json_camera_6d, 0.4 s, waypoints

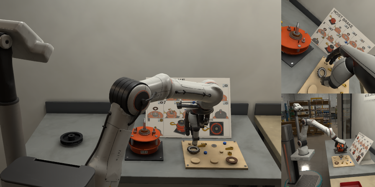R 229 189 1549, 0 93 37, -9 -37 93, 66, tips 22 23 177, 34 110 178, 9 110 178, -14 57 94, -30 56 84. Base. Camera 1648, 0 -93 -36
{"arm": {"position": [0.229, 0.189, 1.549], "rotation": [-0.996, 0.034, -0.081, -0.088, -0.366, 0.926], "gripper": 0.066, "thumb": [0.022, 0.023, 0.177], "index": [0.034, 0.110, 0.178], "middle": [0.009, 0.110, 0.178], "ring": [-0.014, 0.057, 0.094], "little": [-0.030, 0.056, 0.084]}, "base": [0.000, 0.000, 0.000]}

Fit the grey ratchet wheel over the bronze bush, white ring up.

{"arm": {"position": [0.241, 0.217, 1.558], "rotation": [-0.996, 0.038, -0.079, -0.087, -0.366, 0.926], "gripper": 0.066, "thumb": [0.022, 0.023, 0.177], "index": [0.034, 0.110, 0.178], "middle": [0.009, 0.109, 0.178], "ring": [-0.014, 0.057, 0.094], "little": [-0.030, 0.056, 0.084]}, "base": [0.000, 0.000, 0.000]}
